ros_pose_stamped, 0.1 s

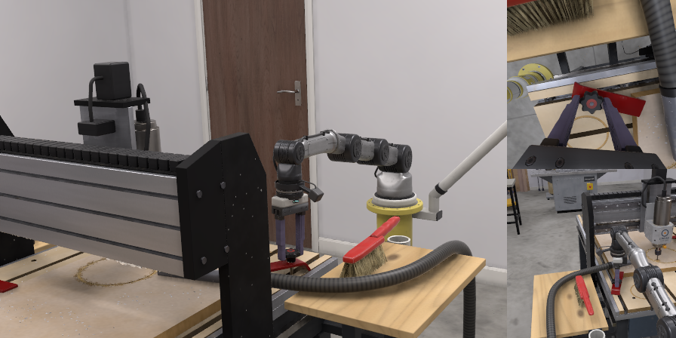R 655 29 926, 4 0 -100, 96 -27 4, 45. Camera 1885 839 1468, -79 -58 -22, -58 81 -5
pose: {position: {x: 0.6546, y: 0.0295, z: 0.9263}, orientation: {x: 0.797, y: 0.603, z: 0.015, w: 0.011}}
gripper: {position: 0.0453}

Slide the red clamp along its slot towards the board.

pose: {position: {x: 0.6583, y: 0.0301, z: 0.9275}, orientation: {x: 0.916, y: 0.400, z: 0.025, w: 0.011}}
gripper: {position: 0.0352}
